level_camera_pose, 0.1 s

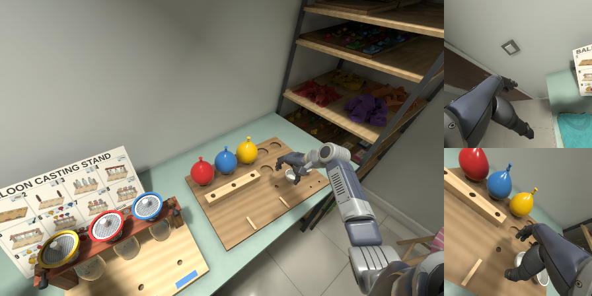R 270 645 497, 0 100 -1, -55 1 83, 76, tips 15 1 124, 24 92 126, 6 92 125, -10 40 66, -21 39 60. L -693 302 -45, 1 100 0, 87 0 -49, 96, tips 15 12 123, 21 -106 124, 4 -106 125, -13 -107 122, -28 -104 102. Base. Camera 1547, 0 70 71, 100 0 0
R568661374500600499445501583076t500500500i500500500m500500500r500500500l500500500 L327576239501600500587500451096t500500500i500500500m500500500r500500500l500500500 B500500500

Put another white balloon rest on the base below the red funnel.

R574662382500600500447500585076r500500499
